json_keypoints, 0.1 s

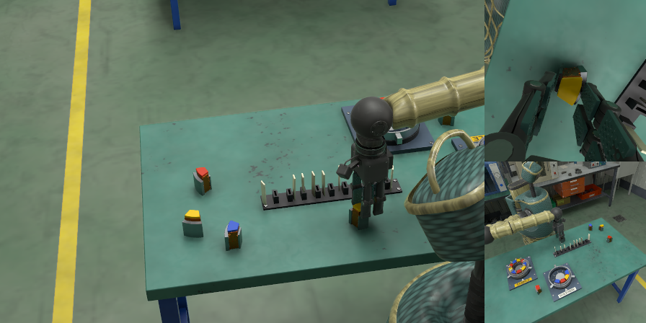R 516 -170 62, 0 0 -100, 97 -26 0, 35. Base. Camera -492 737 1234, 68 -40 -61, -54 -84 -6
{"arm": {"points": [516.3, -170.3, 182.3, 490.1, -163.1, 62.2, 542.9, -177.4, 62.3]}, "base": [0.0, 0.0, 0.000]}

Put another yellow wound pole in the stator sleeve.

{"arm": {"points": [516.5, -169.8, 182.0, 507.1, -167.1, 62.0, 526.4, -172.4, 62.0]}}
